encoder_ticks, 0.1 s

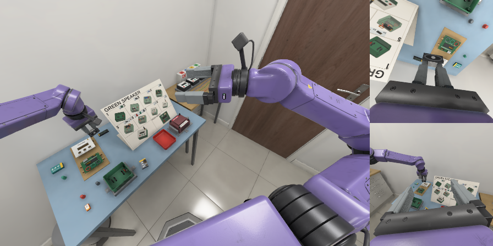R joints 162 87 52 138 106 37 -14, 418 -131 512, 59 78 -21, 81 -57 14, 94. L joints 124 35 46 82 83 83 -127, 619 277 242, 20 17 -97, -64 77 0, 23. Torso joints 832. Base. Head -19 48. Camera 123 -26 697, 63 -22 -74, -33 -95 0
3897,3036,2639,3621,3250,2466,1891,94,3458,2443,2574,2980,2987,2989,603,23,832,0,0,2048,1831,2593

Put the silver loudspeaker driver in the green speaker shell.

3895,3032,2637,3618,3253,2462,1889,94,3455,2440,2574,2974,2989,2989,600,0,832,-53,0,2046,1831,2593
